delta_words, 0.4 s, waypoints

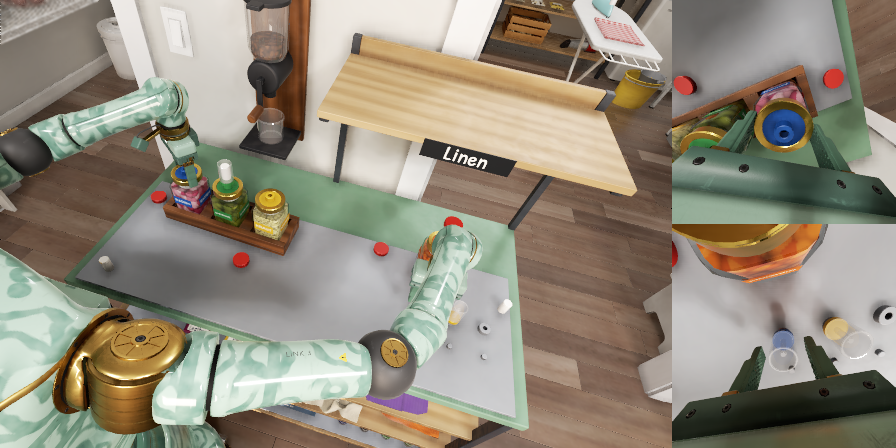R 293 739 420, 0 100 0, 96 0 -27, 55. L -314 651 701, 0 100 0, -61 0 79, 73. Base. Camera 802, 8 75 65, 99 -11 0

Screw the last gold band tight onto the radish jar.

R right 0 tipaway 0 L left 2 down 8 cw 6 open 12 B500501500
